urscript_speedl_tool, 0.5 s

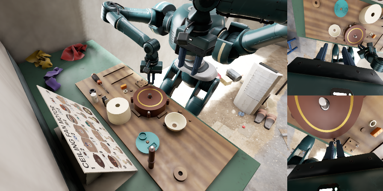R 35 570 678, 0 100 0, -100 0 10, 10. L 143 310 439, -1 100 1, -64 -2 77, 46. Base. Camera 1485, -1 71 71, 100 1 0

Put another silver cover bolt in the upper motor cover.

speedl(in_tool([0.002, 0.000, 0.025, 0.00, 0.01, 0.00]), a=5) # right
rq_move(237) # right
speedl(in_tool([0.000, 0.000, 0.000, 0.00, 0.00, 0.00]), a=5) # left
rq_move(149) # left
set_base([0.000, 0.000, 0.000])
